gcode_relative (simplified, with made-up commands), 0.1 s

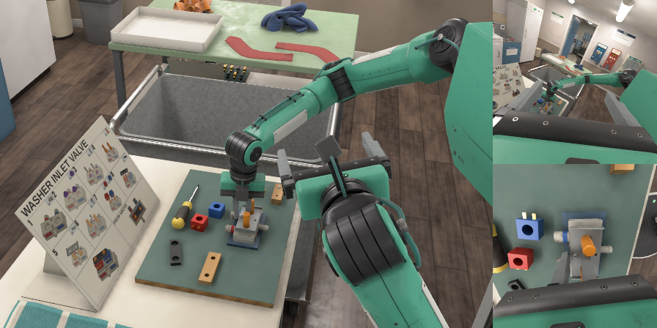R 515 -372 73, -1 0 -100, -97 26 1, 19. L 518 123 595, -14 -99 -7, -97 12 21, 110. Base. Camera 786 742 1028, -20 -80 -57, -98 22 4

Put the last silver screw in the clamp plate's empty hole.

T1 G91 G1 X0.0 Y0.0 Z8.0
